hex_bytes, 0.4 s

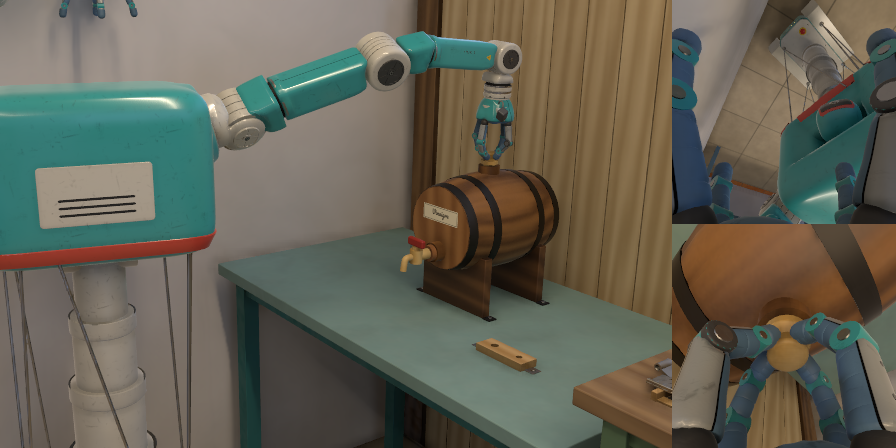R 348 365 1846, -3 100 4, -69 -5 73, 18, tips 0 -12 121, 15 0 122, 0 20 121, -16 0 121. L -506 64 1855, 0 100 0, 94 0 33, 126, tips 0 73 123, 73 0 123, 0 -73 123, -73 0 123. Base. Camera 705, 0 28 96, 100 -1 0

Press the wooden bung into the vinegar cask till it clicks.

8047FE885800800800F958008207C6800800800800804829800800800800800800800800800000800800800800800800800800800800800800800800800
